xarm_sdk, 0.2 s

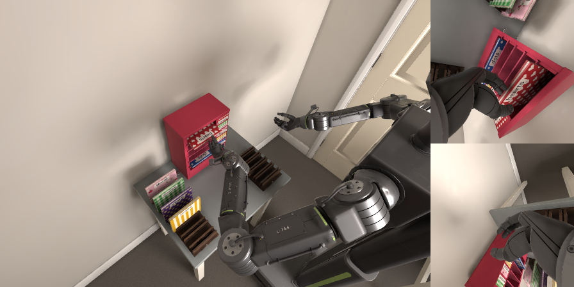R 525 -179 232, 89 42 14, 15 0 -99, 29, tips 13 18 105, 20 61 106, 5 60 105, -8 33 55, -18 32 50. L 583 208 306, 93 -35 14, -15 0 99, 29, tips 12 -19 104, 20 -60 105, 6 -60 105, -8 -33 55, -18 -32 49. Base. Camera 147 619 1076, 43 -42 -80, -67 -75 4
right.set_servo_cartesian([525.1, -178.9, 232.3, -81.9, -3.6, -65.1])
right.set_gripper_position(309)
right.move_thumb(12.6, 18.4, 104.6)
right.move_index(20.4, 60.7, 105.5)
right.move_middle(5.4, 59.9, 105.1)
right.move_ring(-8.0, 33.3, 55.1)
right.move_little(-18.0, 32.4, 50.0)
left.set_servo_cartesian([583.4, 208.2, 305.6, 81.7, -2.9, 70.0])
left.set_gripper_position(304)
left.move_thumb(12.4, -18.7, 104.2)
left.move_index(19.9, -60.2, 104.9)
left.move_middle(5.8, -60.1, 105.2)
left.move_ring(-7.9, -33.4, 54.9)
left.move_little(-17.6, -31.9, 49.1)
base.move(0.0, 0.0, 0.0)

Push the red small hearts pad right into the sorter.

right.set_servo_cartesian([525.1, -178.8, 232.4, -81.9, -3.6, -65.1])
right.move_thumb(12.8, 18.7, 104.1)
right.move_index(20.3, 60.6, 105.5)
right.move_middle(5.4, 60.0, 105.2)
right.move_little(-17.9, 32.4, 50.0)
left.set_servo_cartesian([603.9, 207.0, 308.5, 81.6, -3.0, 70.0])
left.set_gripper_position(302)
left.move_thumb(12.7, -18.5, 104.2)
left.move_index(19.9, -60.1, 104.9)
left.move_middle(5.9, -60.4, 105.5)
left.move_ring(-7.9, -33.4, 55.1)
left.move_little(-17.4, -32.4, 49.5)
